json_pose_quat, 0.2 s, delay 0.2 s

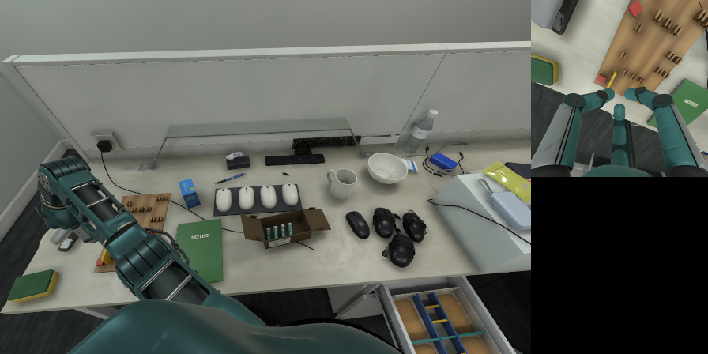R -1 608 892, 1 0 -100, 71 -71 1, 19, tips 0 -18 153, 15 9 153, -16 9 153. Base. Head 41 49. Camera 86 52 1471, 49 43 -76, 66 -75 0
{"arm": {"position": [-0.001, 0.608, 0.892], "rotation": [0.003, 0.924, 0.382, 0.002], "gripper": 0.019, "thumb": [0.000, -0.018, 0.153], "index": [0.015, 0.009, 0.153], "middle": [-0.016, 0.009, 0.153]}, "base": [0.000, 0.000, 0.000], "head": [0.718, 0.858]}

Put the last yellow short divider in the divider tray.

{"arm": {"position": [0.002, 0.608, 0.891], "rotation": [0.002, 0.924, 0.382, 0.000], "gripper": 0.020, "index": [0.016, 0.009, 0.153]}, "base": [-0.006, 0.000, 0.020]}
